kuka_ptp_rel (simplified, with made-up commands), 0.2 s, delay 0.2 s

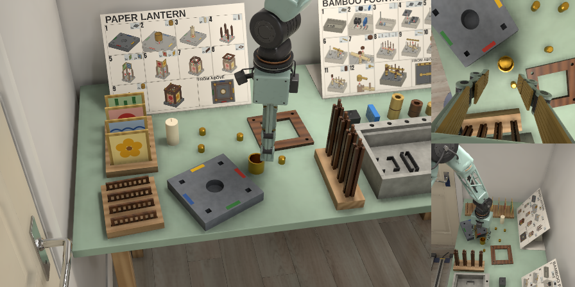R joints 45 36 121 0 24 -28, 486 -452 101, -1 1 -100, -28 -96 0, 69. Torso joints 147. Base. Camera 774 563 1019, -11 -74 -66, -99 16 -1

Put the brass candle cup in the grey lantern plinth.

PTP_REL {A1 -0.05, A2 0.19, A3 0.08, A4 -0.12, A5 -0.37, A6 0.05}
